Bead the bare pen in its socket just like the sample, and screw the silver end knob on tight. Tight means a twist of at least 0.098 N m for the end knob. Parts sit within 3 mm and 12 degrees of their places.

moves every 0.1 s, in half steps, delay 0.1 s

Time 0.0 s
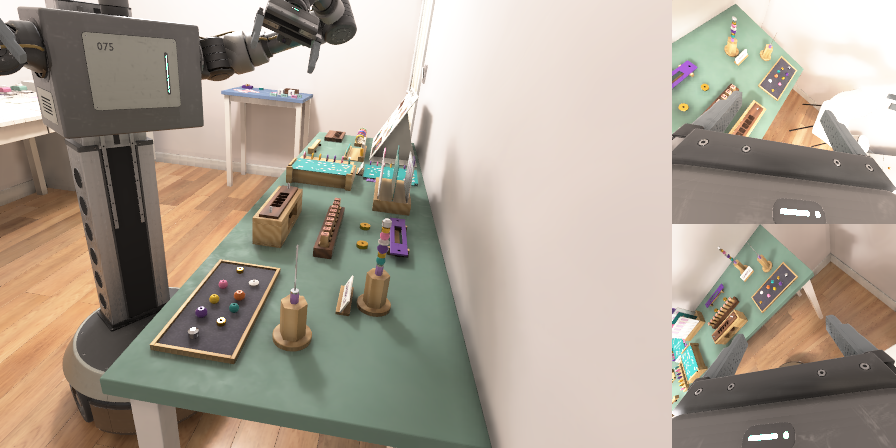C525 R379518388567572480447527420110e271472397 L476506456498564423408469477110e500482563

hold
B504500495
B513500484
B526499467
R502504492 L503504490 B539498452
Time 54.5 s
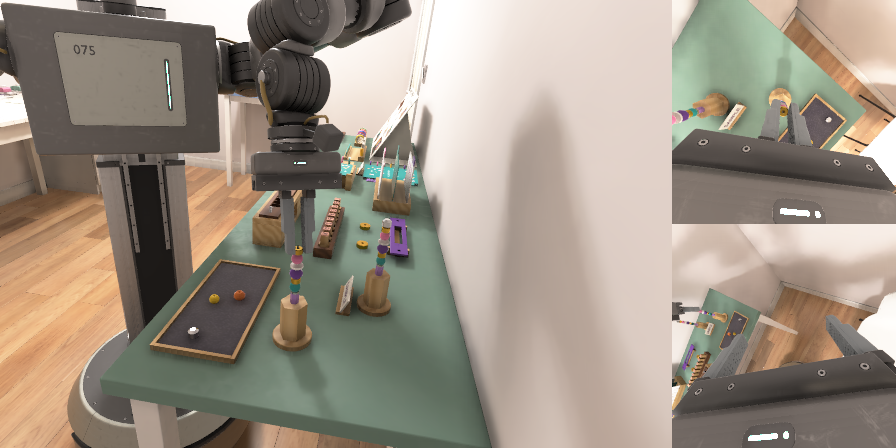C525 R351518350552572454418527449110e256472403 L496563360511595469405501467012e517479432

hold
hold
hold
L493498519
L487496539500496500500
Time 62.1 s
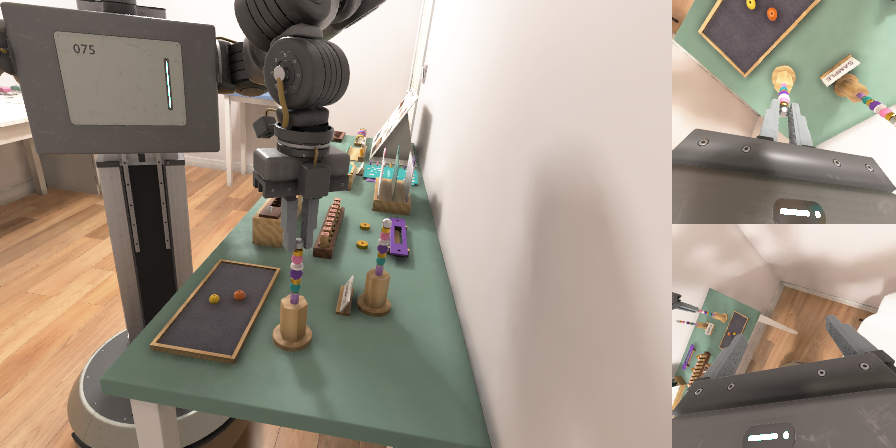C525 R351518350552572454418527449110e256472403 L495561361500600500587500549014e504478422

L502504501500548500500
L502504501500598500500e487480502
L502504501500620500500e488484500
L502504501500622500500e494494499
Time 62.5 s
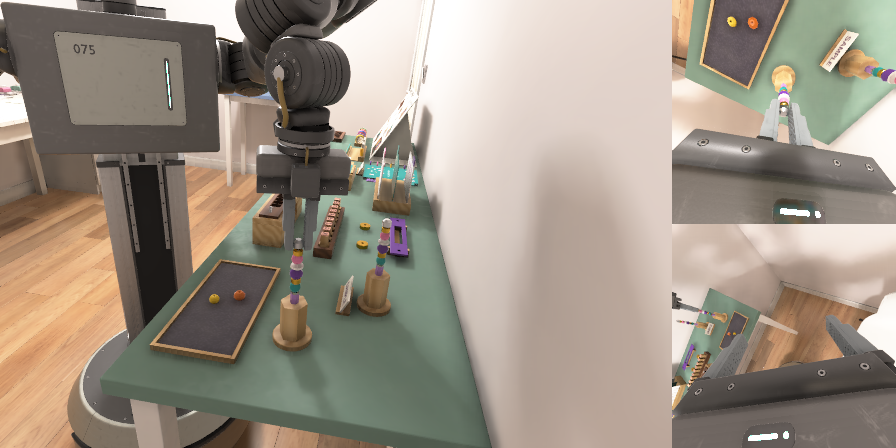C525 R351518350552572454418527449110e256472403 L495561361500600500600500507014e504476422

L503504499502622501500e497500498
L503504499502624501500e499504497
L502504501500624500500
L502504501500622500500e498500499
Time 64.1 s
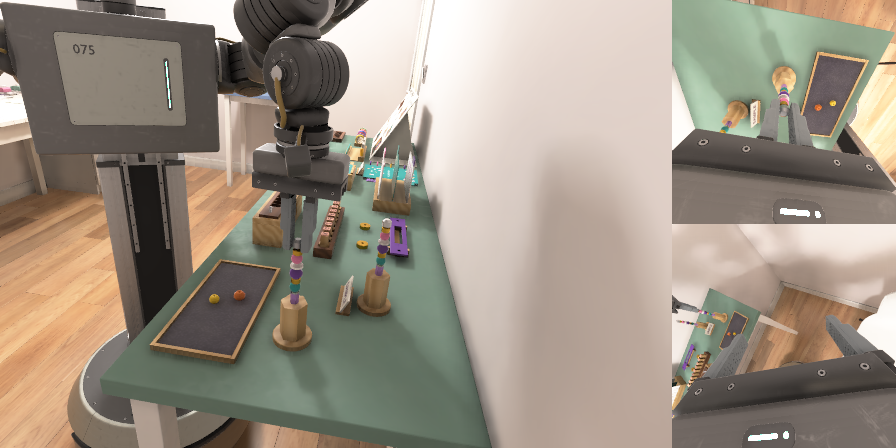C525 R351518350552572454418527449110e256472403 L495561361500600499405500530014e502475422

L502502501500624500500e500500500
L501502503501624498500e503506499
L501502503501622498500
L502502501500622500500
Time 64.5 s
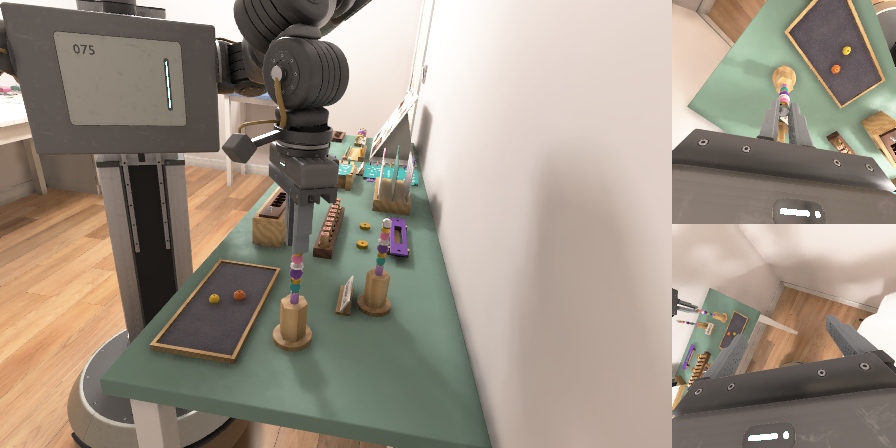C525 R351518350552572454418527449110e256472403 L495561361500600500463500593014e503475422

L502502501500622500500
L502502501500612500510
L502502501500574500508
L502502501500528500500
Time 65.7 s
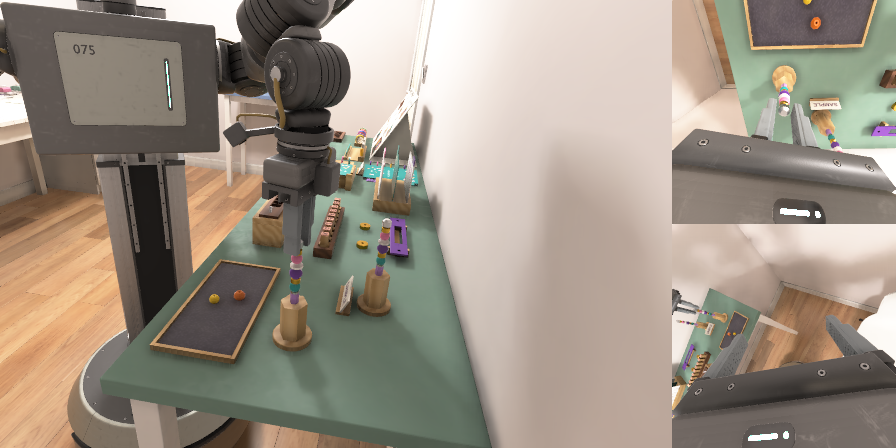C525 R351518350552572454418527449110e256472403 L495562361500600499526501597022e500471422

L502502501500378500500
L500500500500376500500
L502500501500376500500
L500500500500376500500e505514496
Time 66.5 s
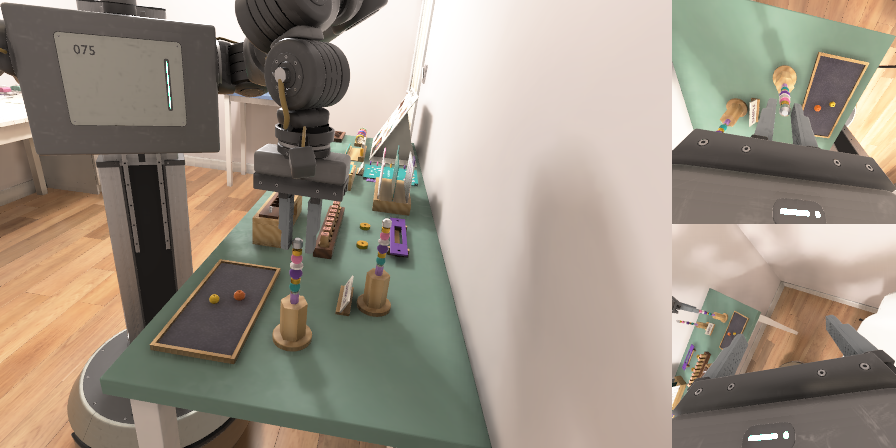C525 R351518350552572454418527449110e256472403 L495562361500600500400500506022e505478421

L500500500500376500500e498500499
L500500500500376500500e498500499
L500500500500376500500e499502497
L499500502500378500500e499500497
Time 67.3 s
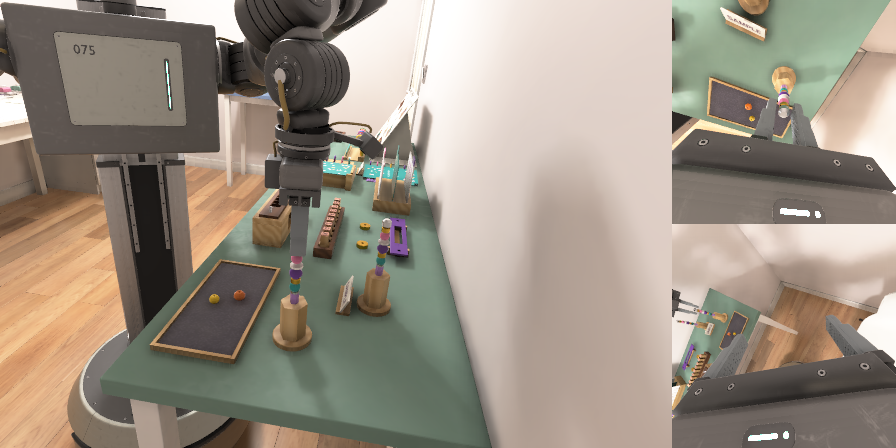C525 R351518350552572454418527449110e256472403 L496562361500600500516500401022e505478421

L499500502500376500500e501504498
L500500500500376500500e500500500
L500500500500376500500e500502500
L500500500500376500500e500500500
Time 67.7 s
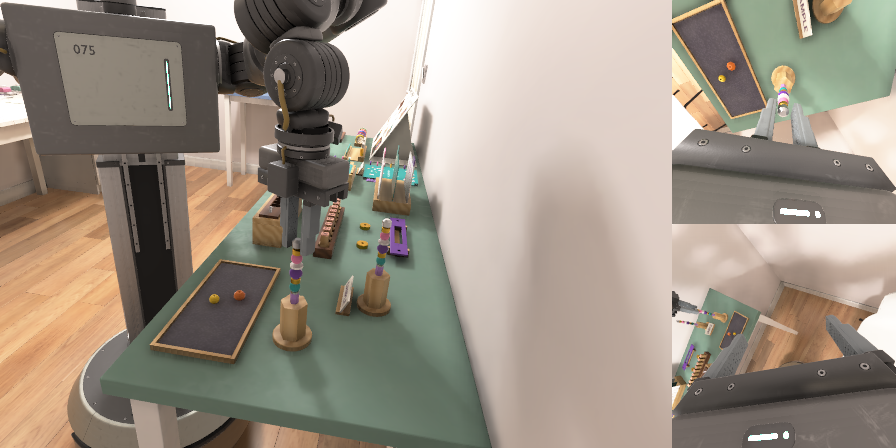C525 R351518350552572454418527449110e256472403 L495562361500600500587500451022e505479421

L499500502500386500478e502500501
L500498500500424500500
hold
hold
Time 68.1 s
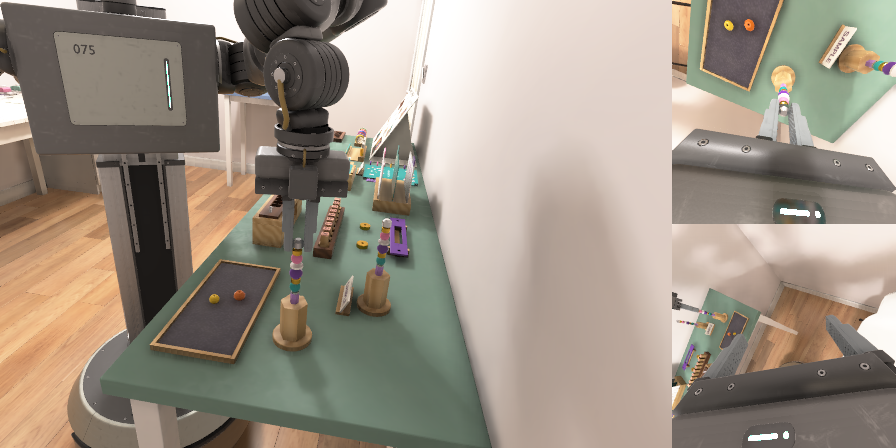C525 R351518350552572454418527449110e256472403 L495562361500600500599500514014e505479421

L500500500499500502500
hold
hold
L500500500500550500500e490484501
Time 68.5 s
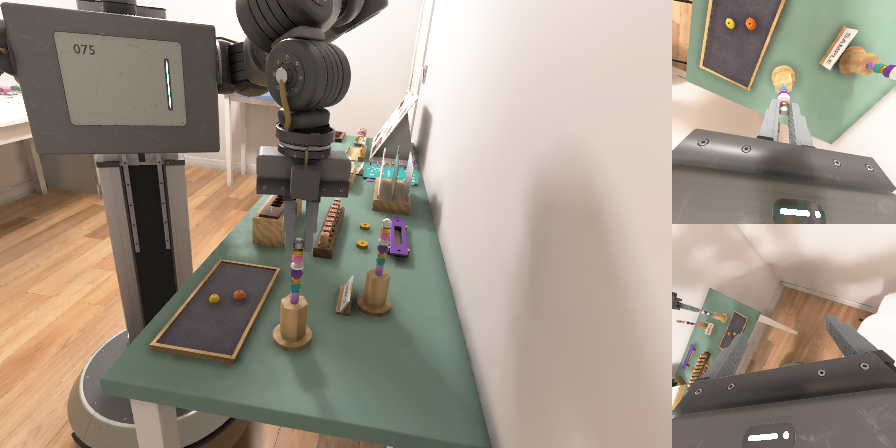C525 R351518350552572454418527449110e256472403 L495562361500600500599500515014e505479421

L500500500500600500500
L499500502500620500500
L499500502500622500500e493488500
L502500501500624500500e498498499
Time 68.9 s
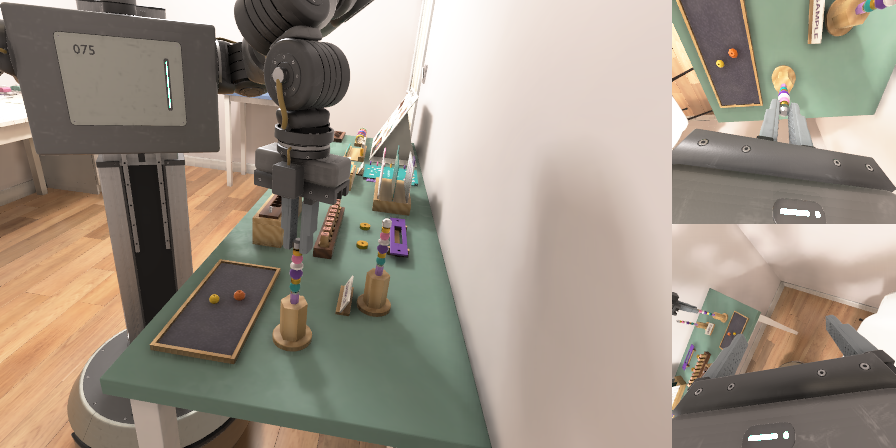C525 R351518350552572454418527449110e256472403 L495562361500600500587500450014e503476422

L502500501500624500500
L502500501500624500500e498500499
L500500500500624500500e498500499
L500500500500624500500e497498498
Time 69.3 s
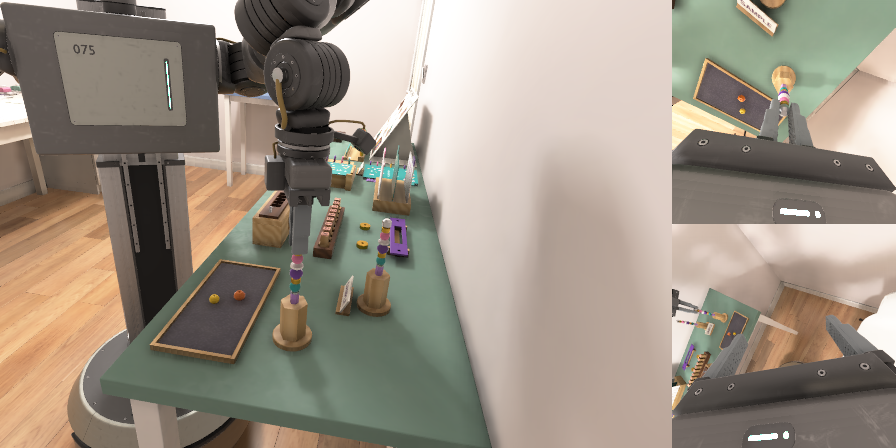C525 R351518350552572454418527449110e256472403 L495562361500600500516500401014e503475422

L502500501500626500500e498498499
L501500503501624498500e501504498
L502500501501624498500
L502500501500624500500e498500499
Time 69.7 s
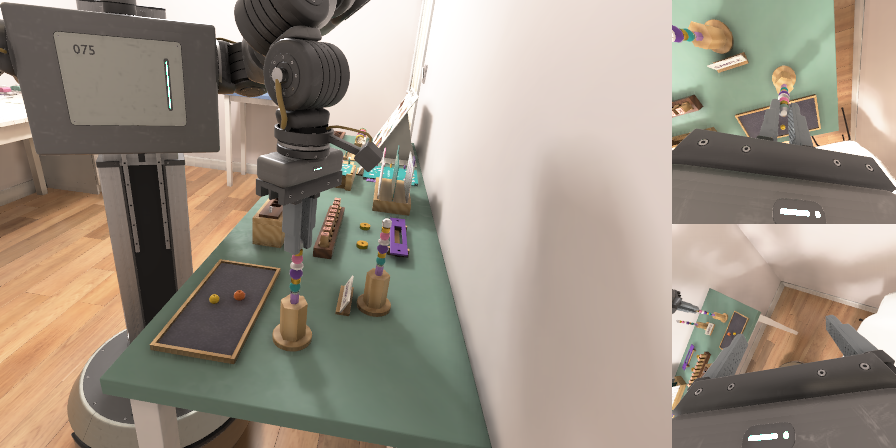C525 R351518350552572454418527449110e256472403 L495562361500600500433500426014e503475422

L502500501500624500500e503504499
L502500501500626500500e503504499
L502500501500626500500e499500497
L502500501501622498500e500502500
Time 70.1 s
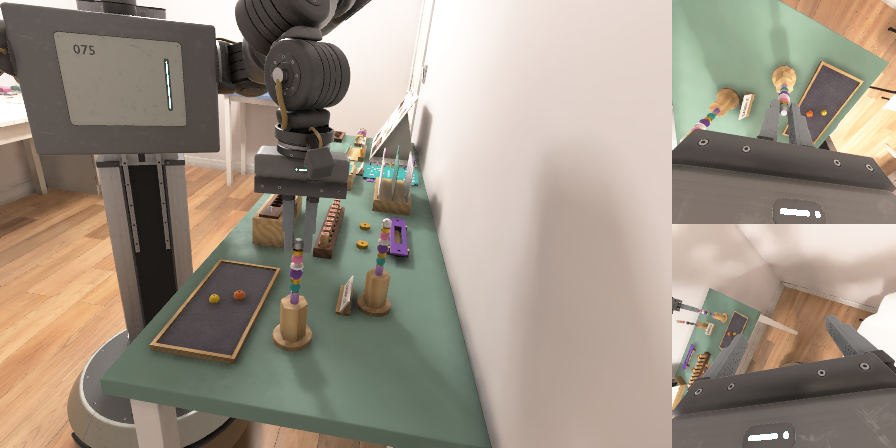C525 R351518350552572454418527449110e256472403 L495562361500600500400500507014e503475422

L500500500501622498500e500502500
L500500500500624500500e500500500
L502500501500624500500e500498500
L502500501500622500500e499498502
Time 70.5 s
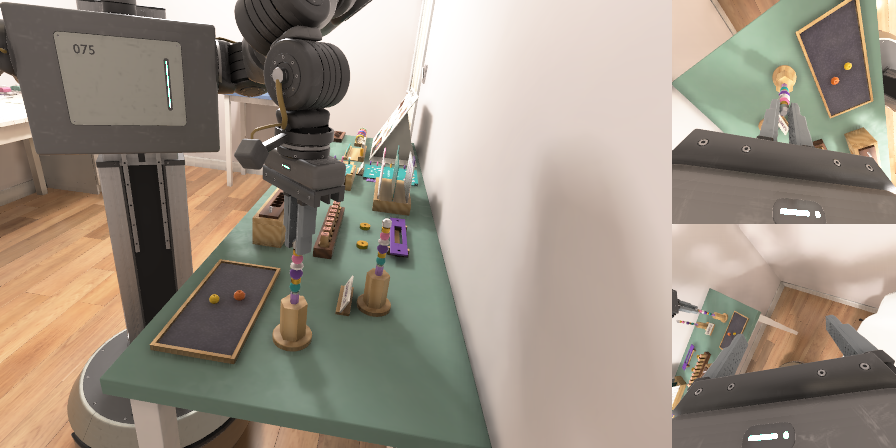C525 R351518350552572454418527449110e256472403 L495562361500600500443500582014e503475422

L500500500500622500500e497496501
L500500500500626500500
L500500500500616500510
L501500503500576500508
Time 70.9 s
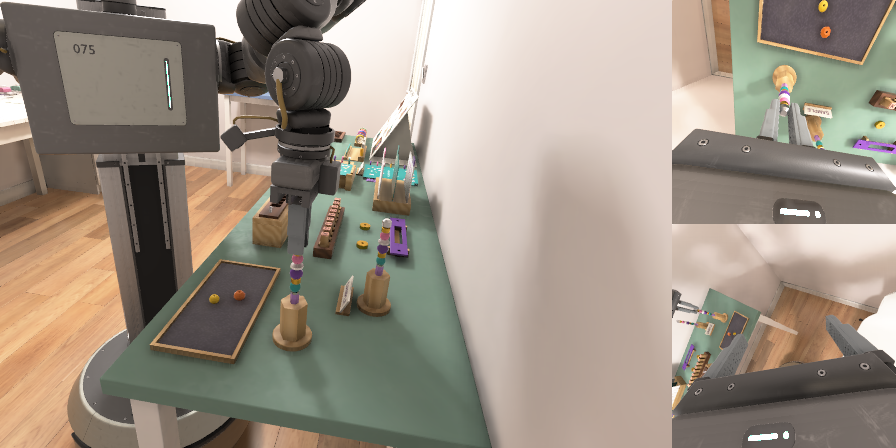C525 R351518350552572454418527449110e256471403 L495562361499600500527501596014e502474422

hold
hold
hold
hold
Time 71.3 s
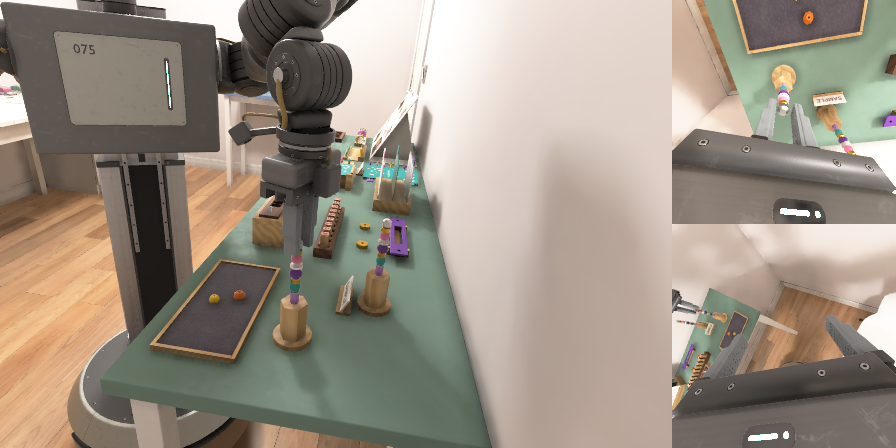C525 R351518350552572454418527449110e256472403 L496562361499600500547501588022e501472422

hold
L498500499500452500500
L500500500500402500500
L502500501500378500500
L503498499500376500500
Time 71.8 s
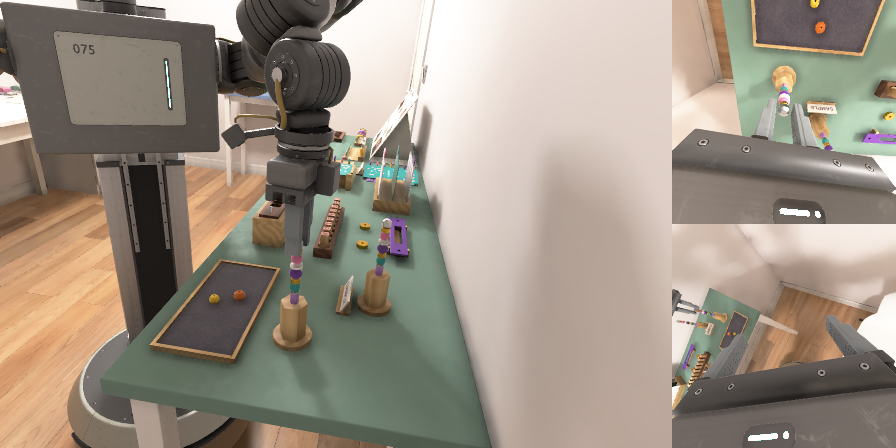C525 R351518350552572454418527449110e256472403 L495562361500600500516501599022e502474422

L500500500500376500500
L500500500500376500500e505514496
L500500500500376500500
L500498500500376500500e497498498
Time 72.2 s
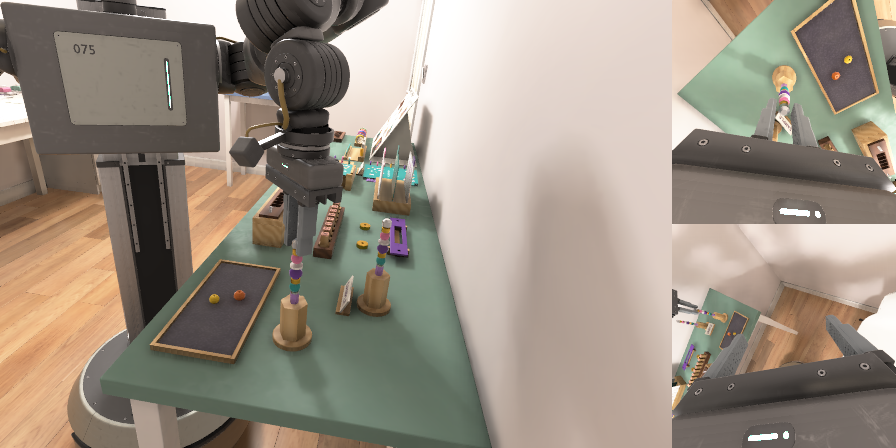C525 R351518350552572454418527449110e256472403 L495562361500600499433500574022e505478422

L500500500500378500500e497496498
L500500500500376500500e497498498
L500500500500376500500e498500499
L501500503500376500500e498500499
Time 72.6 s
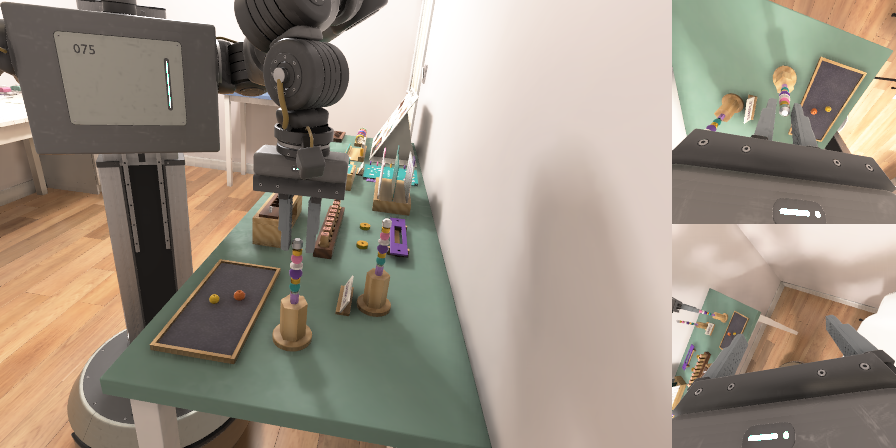C525 R351518350552572454418527449110e256471403 L495562361500600499400500495022e505479421

L500500500500378500500e498500499
L500500500500376500500e497498498
L500500500500376500500
L499500502500378500500e500500500
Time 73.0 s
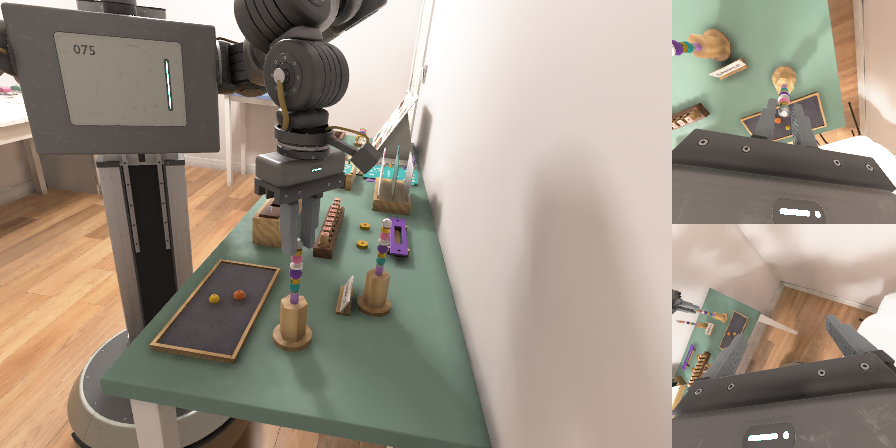C525 R351518350552572454418527449110e256472403 L495562361500600500442500418022e504478421

L502500501502378501500e497496501
L500498500500376500500e498498499
L499500502500376500500e500500500
L499500502500378500500e499498502
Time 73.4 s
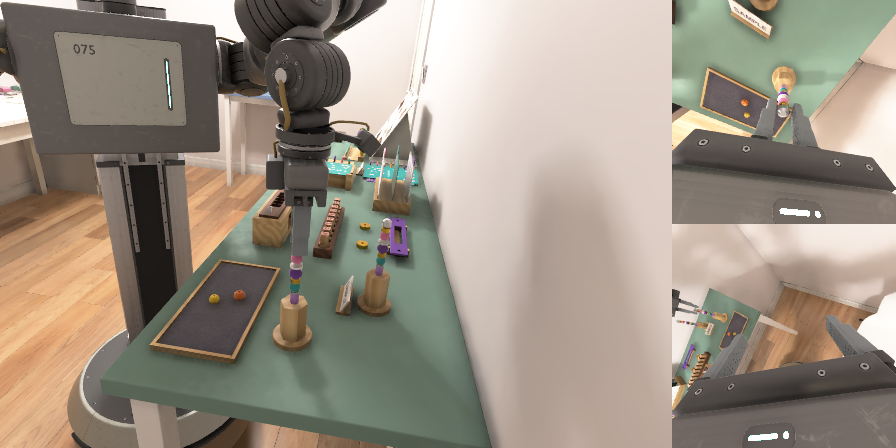C525 R351518350552572454418527449110e256471403 L495561361500600500527500404022e504479421

L500500500500378500500e500502500
L500500500500378500500e500500500
L500500500500376500500e502500501
L500500500500384500478e502498501
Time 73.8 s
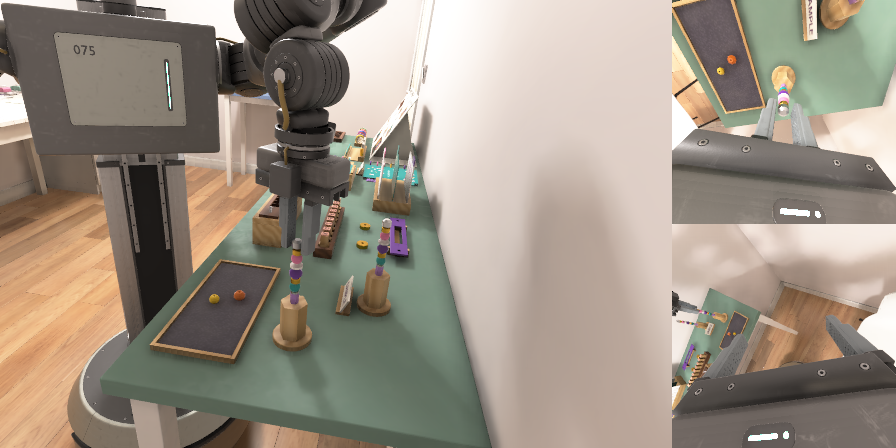C525 R351518350552572454418527449110e256472403 L495562361500600500592500460022e505479421

L500500500500426500500
hold
hold
hold
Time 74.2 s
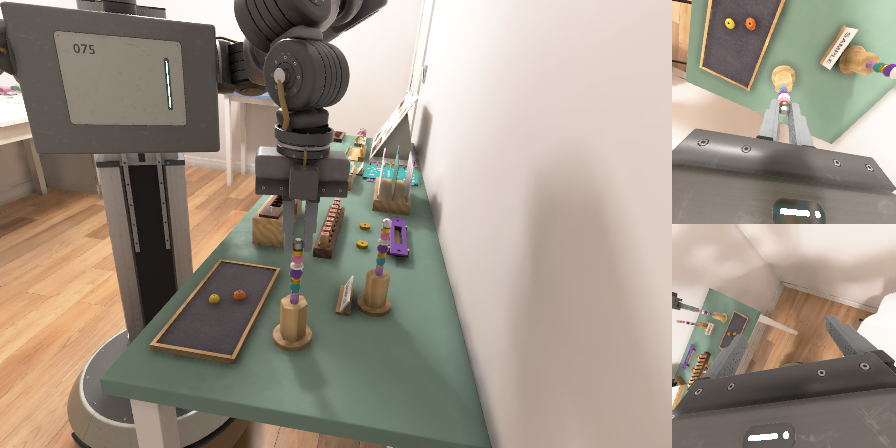C525 R351518350552572454418527449110e256471403 L495562361500600500599500515014e505479421

hold
hold
hold
L500500500500548500500
L500500500500598500500
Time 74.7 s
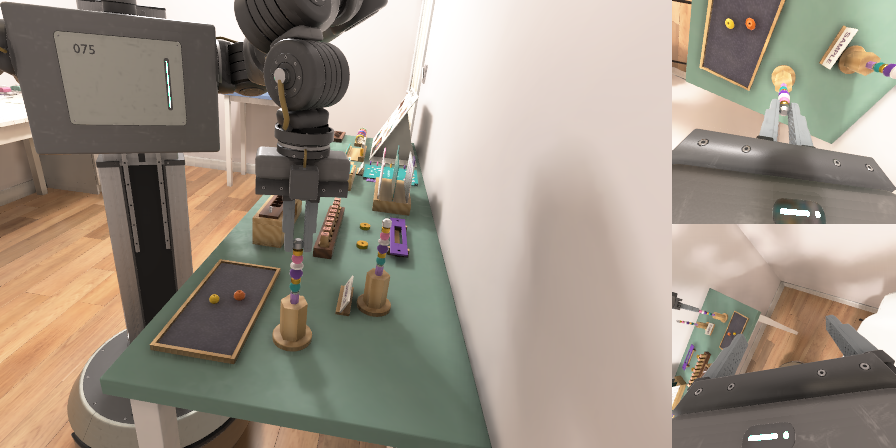C525 R351518350552572454418527449110e256471403 L495562361500600500599500511014e505479421

L502500501500620500500e484474504
L501500503500624500500e489482503
L501500503500624500500
L502500501502624501500e497498498
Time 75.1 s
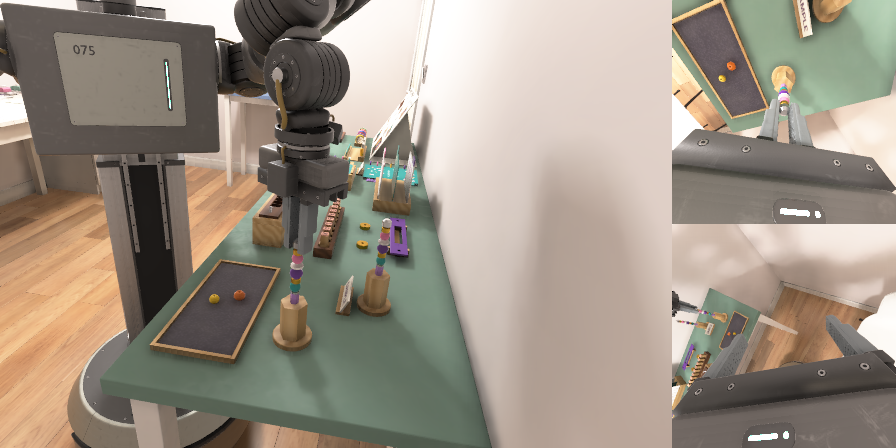C525 R351518350552572454418527449110e256472403 L495562361500600500573500432014e503475422

L502500501502624501500e499504497
L500500500500622500500e501504498
L499500502500622500500e500500500
L501500503500624500500e498498499
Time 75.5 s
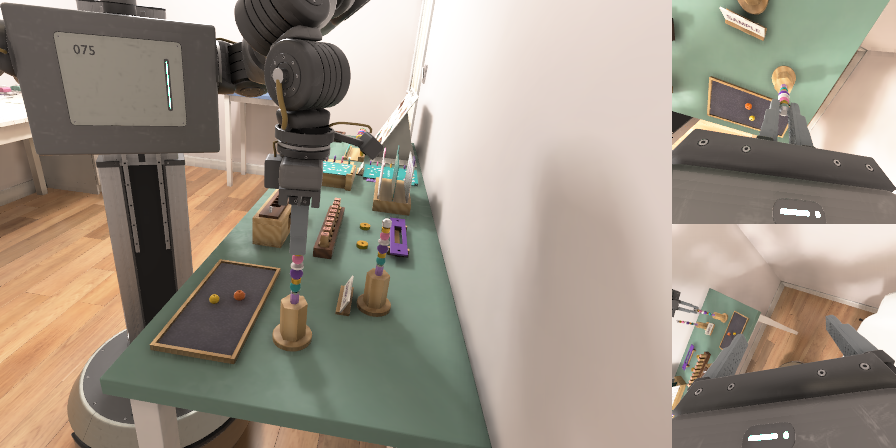C525 R351518350552572454418527449110e256472403 L495562361500600500493500400014e502475422

L502500501500624500500e501502498
L502500501500624500500e501502498
L502500501501622498500e498500499
L502500501501624498500e498502499
